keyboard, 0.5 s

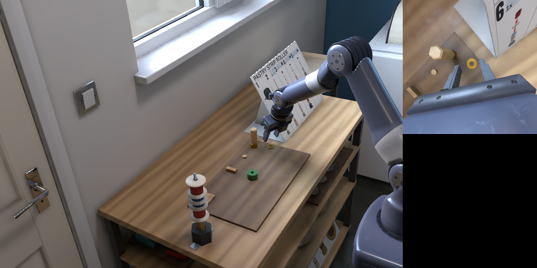R 189 919 1427, -20 92 33, 86 0 52, 45. Base. Camera 984, -5 53 85, 100 9 0

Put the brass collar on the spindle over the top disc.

> a2 f21 w5
